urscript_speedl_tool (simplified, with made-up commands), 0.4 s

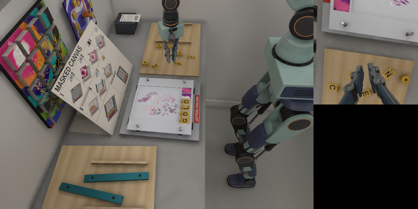R 25 703 829, 0 100 -1, -96 0 -27, 14. Base. Camera 799, -5 78 62, 100 6 0

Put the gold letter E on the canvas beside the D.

speedl(in_tool([-0.225, -0.029, 0.015, 0.01, 0.00, -0.41]), a=5)
rq_move(229)
set_base([0.000, 0.000, 0.000])
